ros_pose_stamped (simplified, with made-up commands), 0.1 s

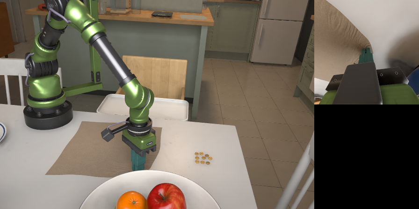R 442 98 15, 0 0 -100, 100 1 0, 2. Camera 960 -271 529, -69 57 -44, 62 78 4
pose: {position: {x: 0.4417, y: 0.0975, z: 0.0152}, orientation: {x: 0.705, y: 0.709, z: -0.002, w: 0.000}}
gripper: {position: 0.0017}

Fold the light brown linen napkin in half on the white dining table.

pose: {position: {x: 0.4487, y: 0.1051, z: 0.0332}, orientation: {x: 0.723, y: 0.690, z: -0.005, w: 0.006}}
gripper: {position: 0.0000}
